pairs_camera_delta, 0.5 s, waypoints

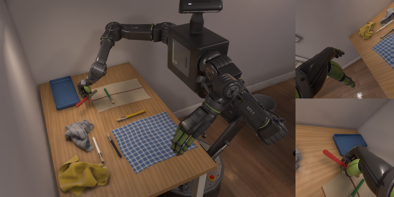R -348 -8 1381, 3 80 60, -90 -24 37, 12, tips 16 32 124, 22 58 125, 4 58 125, -13 57 121, -28 55 109. L 138 142 809, 4 79 61, 91 -28 31, 96, tips 15 12 123, 21 -106 124, 4 -106 125, -13 -107 122, -28 -104 102. Base. Camera 1672, -4 -80 -60

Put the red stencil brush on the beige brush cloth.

R: position x=+84 y=-39 z=+59 rotation rx=-1.1 ry=-27.7 rz=-20.8 grip=-12 thumb thumb_x=+1 thumb_y=+17 thumb_z=-6 index index_x=-1 index_y=-10 index_z=-4 middle middle_x=+0 middle_y=-5 middle_z=-2 ring ring_x=+0 ring_y=-1 ring_z=+0 little little_x=+0 little_y=+1 little_z=+0 | L: position x=+0 y=+0 z=+0 rotation rx=-0.1 ry=+0.0 rz=+0.0 | base forward=+0 left=+0 turn_left=+0.0
